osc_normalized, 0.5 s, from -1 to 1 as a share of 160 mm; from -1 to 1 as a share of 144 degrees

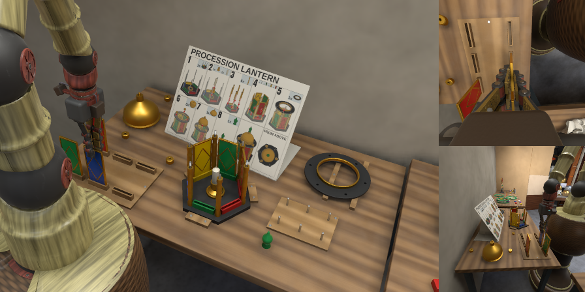R 312 213 142, -4 -1 -100, -98 -17 5, 5. Base. Camera -234 -559 929, 64 42 -65, 58 -81 4

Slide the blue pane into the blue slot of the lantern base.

[0.156, -0.263, 0.288, 0.000, -0.002, -0.070, 1.00, 0.000, 0.000, 0.000]
